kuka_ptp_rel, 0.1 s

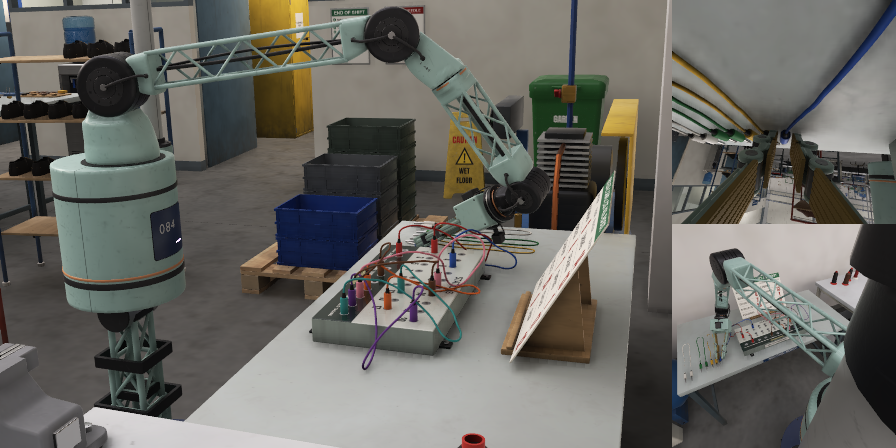R joints -15 78 67 32 89 20, 676 362 26, -80 33 -50, -38 -93 0, 21. Torso joints 235. Base. Camera 1190 -1620 633, -35 90 -26, 94 35 -4

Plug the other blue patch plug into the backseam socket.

; hold
